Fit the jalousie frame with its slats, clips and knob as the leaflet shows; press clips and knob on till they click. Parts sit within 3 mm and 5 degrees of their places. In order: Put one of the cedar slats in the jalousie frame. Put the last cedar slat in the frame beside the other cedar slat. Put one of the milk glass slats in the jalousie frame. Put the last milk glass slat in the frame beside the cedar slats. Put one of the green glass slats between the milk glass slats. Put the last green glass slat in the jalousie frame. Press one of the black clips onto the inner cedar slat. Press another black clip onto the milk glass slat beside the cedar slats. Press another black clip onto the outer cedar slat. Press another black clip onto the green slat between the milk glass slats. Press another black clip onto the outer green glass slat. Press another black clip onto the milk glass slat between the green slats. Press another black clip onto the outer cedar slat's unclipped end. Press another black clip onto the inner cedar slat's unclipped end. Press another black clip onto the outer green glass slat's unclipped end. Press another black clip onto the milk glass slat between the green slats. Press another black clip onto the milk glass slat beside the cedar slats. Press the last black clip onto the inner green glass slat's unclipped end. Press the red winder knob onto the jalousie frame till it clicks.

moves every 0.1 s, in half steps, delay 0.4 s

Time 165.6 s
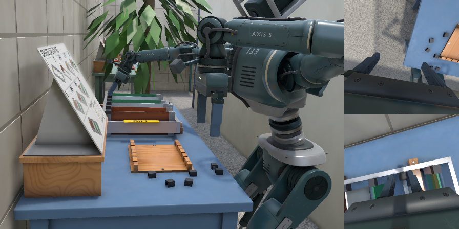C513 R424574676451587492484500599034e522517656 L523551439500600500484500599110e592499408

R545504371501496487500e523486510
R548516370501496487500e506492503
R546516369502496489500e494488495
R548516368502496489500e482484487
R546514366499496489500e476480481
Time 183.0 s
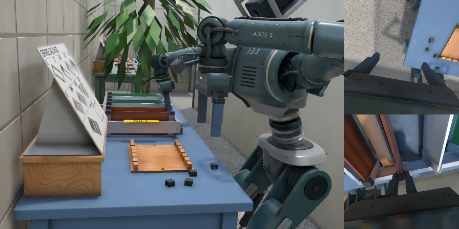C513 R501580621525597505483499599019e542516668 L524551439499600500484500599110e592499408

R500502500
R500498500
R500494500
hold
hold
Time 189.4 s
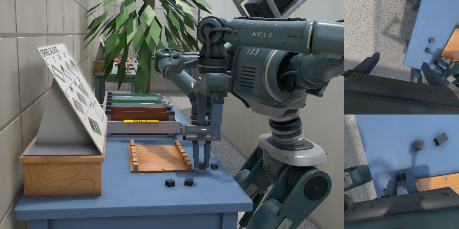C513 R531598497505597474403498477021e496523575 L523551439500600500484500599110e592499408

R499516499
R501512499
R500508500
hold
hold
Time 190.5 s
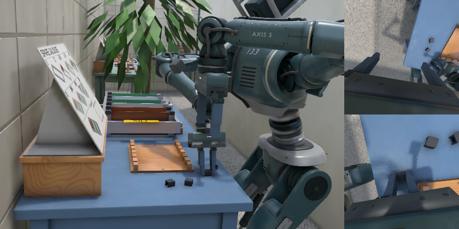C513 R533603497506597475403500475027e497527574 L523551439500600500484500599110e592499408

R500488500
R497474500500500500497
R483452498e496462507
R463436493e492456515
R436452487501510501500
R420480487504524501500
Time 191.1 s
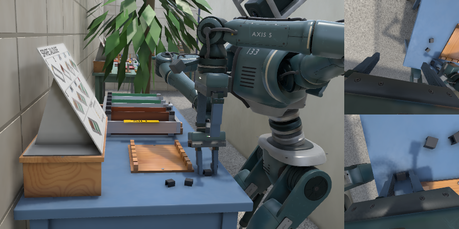C513 R533602497506597475403499475037e497525574 L523551439500600500484500599110e592499408

R447496492507546501500
R490500499510564501500
R517502505511572499500
R524502506513574498500
R527502506513572495500
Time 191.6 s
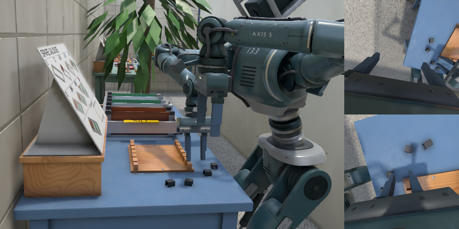C513 R519591494502597476401499488034e496518576 L523551439500600500484500599110e592499408

R527500506511574494500
R529500507510574492500
R530500506510572492500
R531500504508572491500
R529500504507570490500e508504483
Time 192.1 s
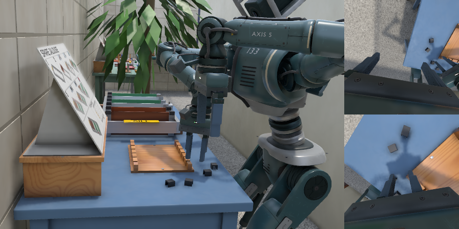C513 R523591495493599489414499552034e499517567 L523551439500600500484500599110e592499408

R523500505502554491500
R514500502503538494500
R508500500
R503500500500506500500
R500500500
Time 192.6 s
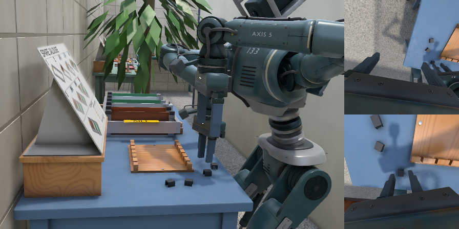C513 R530591497496600499459499591034e501518563 L523551439500600500484500599110e592499408

R500500500500500500500
R500502500
R501512499
R501526499499502499500
R501542499
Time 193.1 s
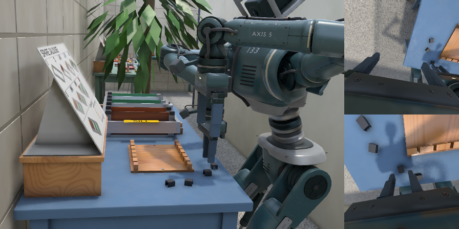C513 R532591497498600500476500597034e501519562 L523551439500600500484500599110e592498408

R500552500
R501544499
R501530501500500500466
R500516500
R500506500
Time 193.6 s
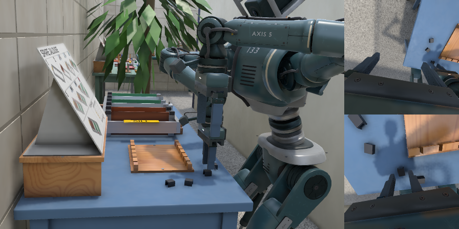C513 R533598497499600500476500597034e501522562 L523551439500600500484500599110e592498408

hold
hold
hold
hold
hold
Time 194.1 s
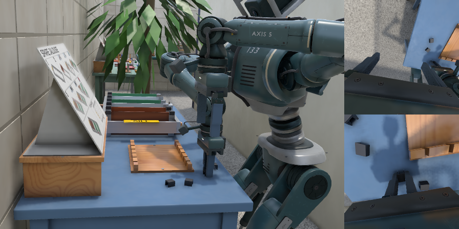C513 R533604497499600500476500597018e502526561 L523551439500600500484500599110e592498408

R500486500
R500470500
R500444500
R499420501
R499402501
R500394503501502501500
R496394516501508501500
R492400536501516499500
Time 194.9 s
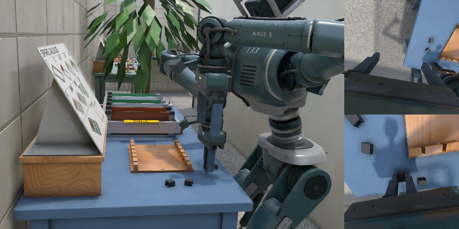C513 R533595497499600499476500597018e501520563 L523551439500600500484500599110e592498408

R483426572501530499500
R477458606501544499500
R472484626500554500500
R472498632500558500500
R472506634501560499500
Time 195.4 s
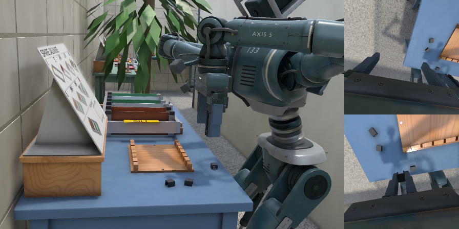C513 R532570501499600499482500598018e499508568 L523551439500600500484500599110e592498408

R471508633501560499500
R469508634501560499500
R471508636501558499500
R472508634501558499500
R472508634503558500500e592518649
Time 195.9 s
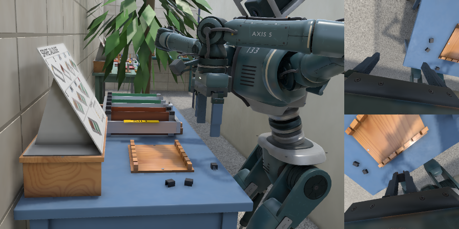C513 R524564536499600499535502594018e496503610 L523551439500600500484500599110e592499408

R471508633503560500500e610524638
R471506633501560499500e628530627
R471506633501558499500
R472508634501558499500
R471508633501560499500
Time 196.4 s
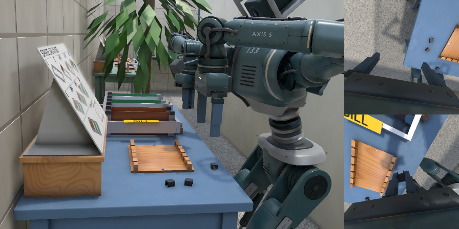C513 R516566571499600499578502563018e517508650 L523551439500600500484500599110e592499408

R469508634500560500500
R469508634501558501500
R469508637503560500500
R471508636501558499500
R469508637501558499500e552518502
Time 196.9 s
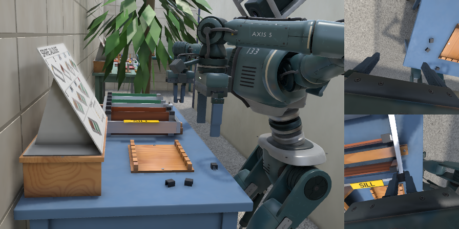C513 R509567603499600499598501518018e546517669 L523551439500600500484500599110e592499408

R469508634503558500500e537518501
R469508634503560500500
R469508637501560499500
R469508637500560500500
R471508639501560501500
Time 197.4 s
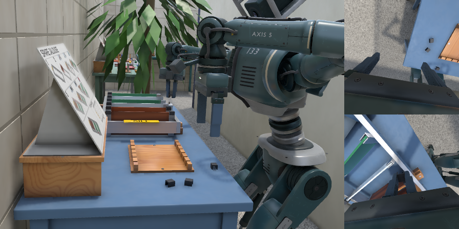C513 R501568642499600499592501461018e570524673 L523551439500600500484500599110e592499408

R471506636503558500500
R469508634503558500500
R471508630503556500500
R476508616503548500500
R480508593503540500500
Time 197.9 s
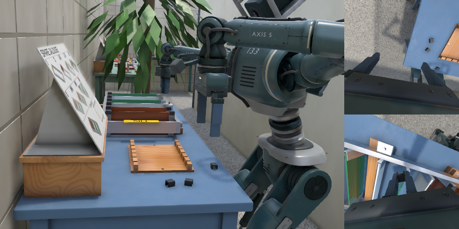C513 R494570674498600498562500422018e569523673 L523551439500600500484500599110e592499408

R488516557503526500500
R494522530503512500500
R499518513
hold
hold
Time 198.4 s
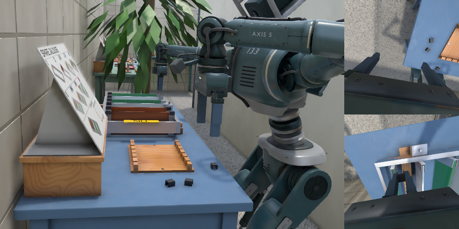C513 R487571705498600499521499402018e555520672 L523551439500600500484500599110e592499408

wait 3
R500502500
R500502497
hold
R500500500
hold
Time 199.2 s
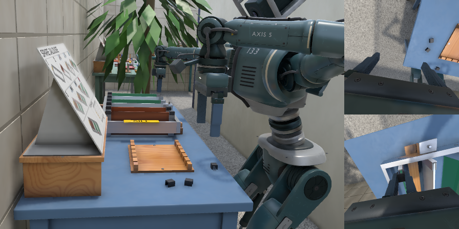C513 R486574709498600500516500401018e553520671 L523551439500600500484500599110e592499408

hold
R499506501500500497500
R497514503
R499518501
R500518500
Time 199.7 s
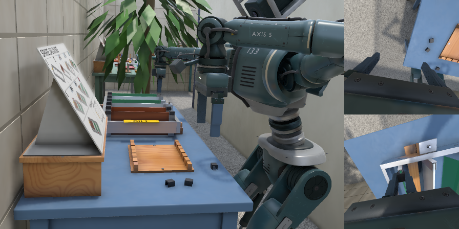C513 R486575708498600500516500401018e553520671 L523551439500600500484500599110e592499408

R500522500
R500526500
R500524500
R500524500
hold
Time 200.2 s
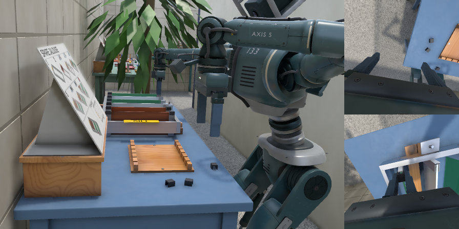C513 R486578709499600500516500401018e551520671 L523551439500600500484500599110e592499408

hold
R501524501
hold
R501522501500500497500
R501512501
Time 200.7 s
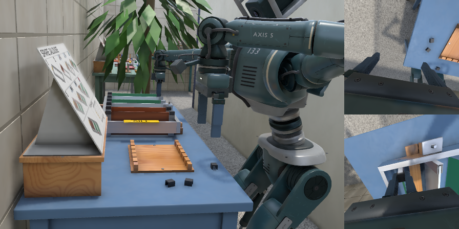C513 R486580709498600500516501401018e551520671 L524551438500600500484500599110e592499408

R501502501
R500498500
R500496500500500500500
R500494500
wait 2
R500498500500500500510
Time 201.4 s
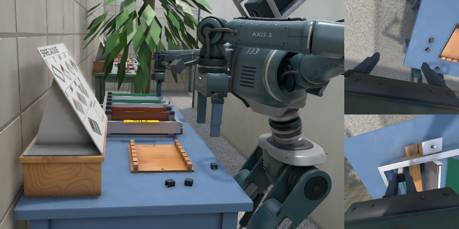C513 R486580709499600500516500401018e551520671 L523551439500600500484500599110e592499408

R500500500500500500516
hold
hold
hold
R500498500
R500490500
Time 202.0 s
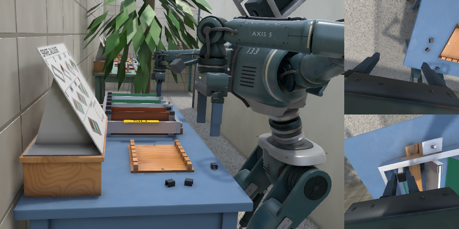C513 R486580709499600500516500401029e551520671 L523551439500600500484500599110e592499408

R500478500
R500462500
R500454500
R500460500
R500474500
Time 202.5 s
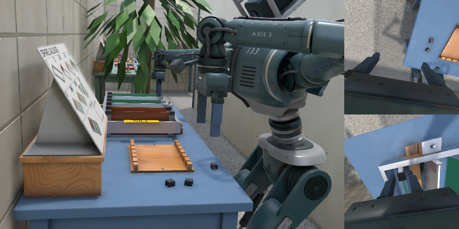C513 R486579709499600500516500401034e551520671 L523551439500600500484500599110e592499408

R500488500
hold
hold
hold
B494505500
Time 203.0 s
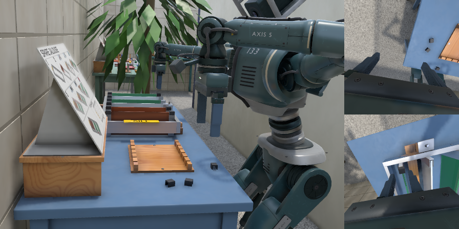C513 R486569709499600500516500401034e551519671 L523551439500600500484500599110e592499408

B485513500
B477521499
B473525499
B475524499
B482517500
hold
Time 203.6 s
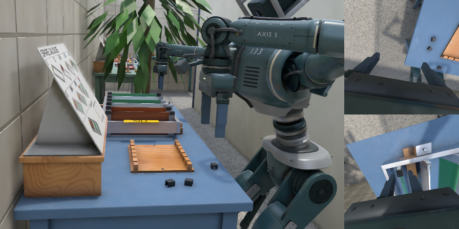C513 R492569705499600500516500401034e557519667 L529551435500600499484501599110e598499404

hold
hold
hold
hold
hold
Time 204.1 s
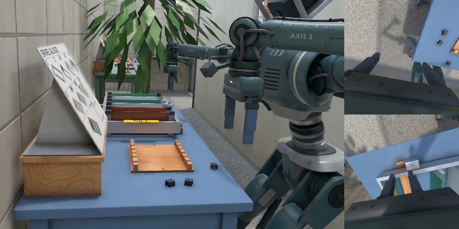C513 R501569699499600500516500401034e567519661 L538551429500600500484500599110e607499398

hold
hold
hold
R500486497
R500474492500496500500
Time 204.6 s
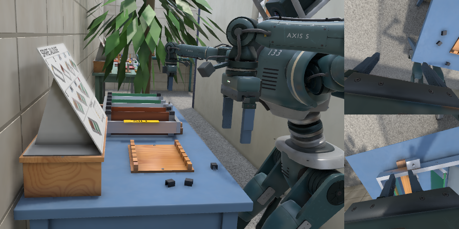C513 R501569699499600500516500401034e566519661 L538551429500600500484500599110e606499398

R503472464500486500500
R507480430500476500500
R509492398500464500500
R510504374499456499500
R511510364499452499500
R511510361499450499500
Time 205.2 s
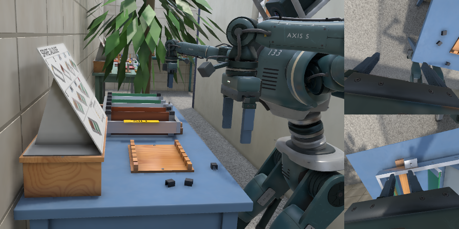C513 R501565694499600500523500403034e571519662 L538551429500600500484500599110e606499398

R512510359499450499500
R512510359499450499500
R512512359499450499500
R511512358499450499500
R509510359497450500500
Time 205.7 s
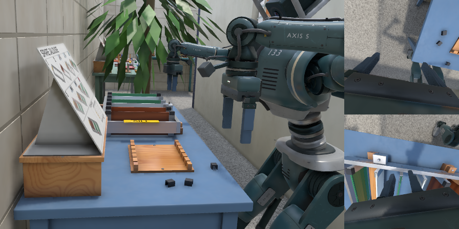C513 R503565664499600501556501417034e578520664 L538551429500600500484500599110e606499398

R511510358496450499500
R512510359497450497500
R511510361499450499500e411488473 Le500500500
R509510362500450500500e401482461
R509510362500452500500
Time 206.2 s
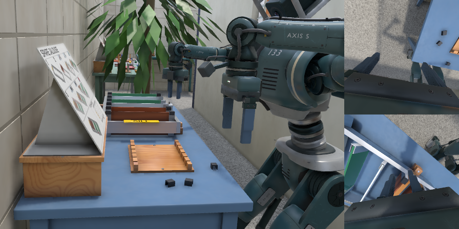C513 R506568623499600501589501455034e568519662 L538551429500600499484500599110e606499398

R511512361499452499500
R511510361499450499500
R509510362499450499500e392492404
R509510362497450500500e402494391
R511510361497450500500e413496382
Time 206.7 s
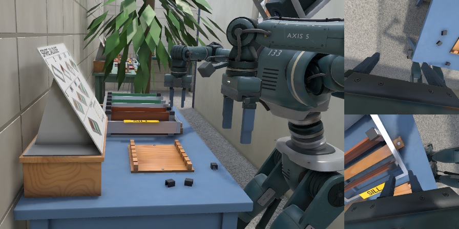C513 R509571586500600501600500499034e541516650 L538551429500600499484500599110e606499398

R509510359497452500500e425500375
R508508361499452499500
R508508361500450500500
R509508359499450501500
R508510361497452500500
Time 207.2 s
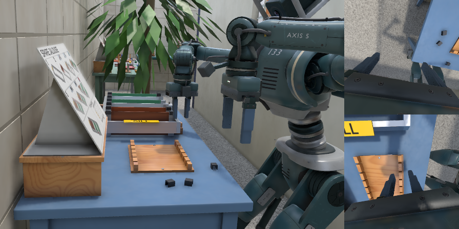C513 R512574549500600501590499544034e516515620 L538551429500600499484500599110e606499398

R508510361497452500500
R508510361497450500500
R508514361497450500500
R507522368497454500500
R504544401499466501500
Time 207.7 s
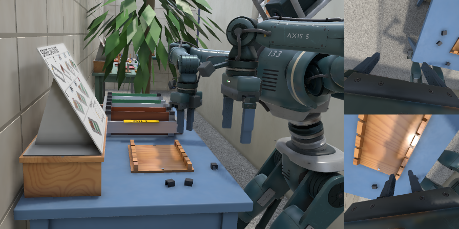C513 R514576515500600501564499576034e508517589 L538551429500600499484501599110e606499399

R501562436497478503500
R499558472497490500500
R495542490
R496520499499500501500
hold
